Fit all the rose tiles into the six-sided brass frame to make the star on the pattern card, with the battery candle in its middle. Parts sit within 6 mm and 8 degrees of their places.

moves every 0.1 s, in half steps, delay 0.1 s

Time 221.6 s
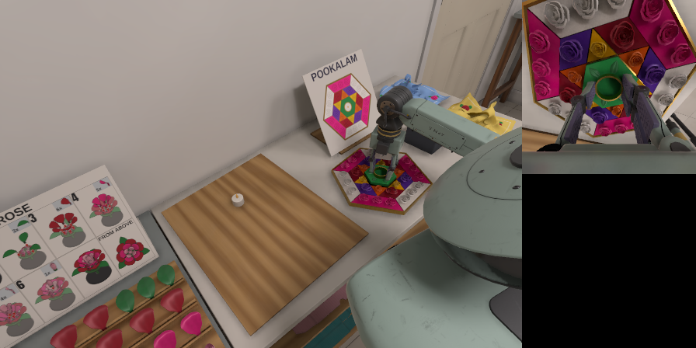C543 R582676433500600500583500444043e637633363

R500510500
R500506500
R498504499500500500510
R498502499500500500508
hold
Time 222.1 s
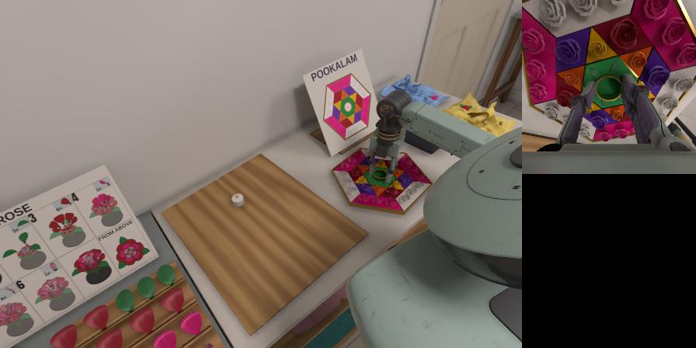C543 R582679433500600500583500444043e637634363

hold
hold
hold
R500478500
R498454499
R482448498
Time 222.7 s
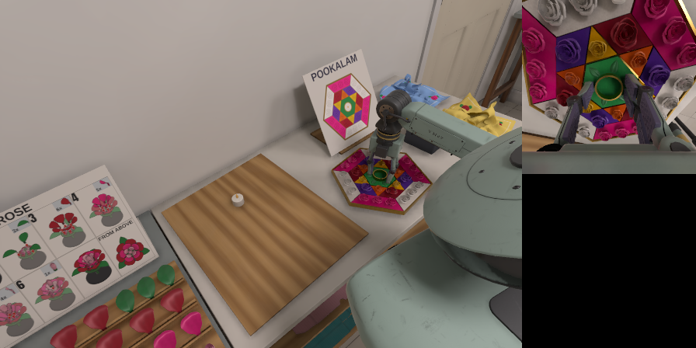C543 R582677433500600500583500444051e637633363

R463456497
R440468493
R420480489500504500500
R404492488
R394498489500504500500
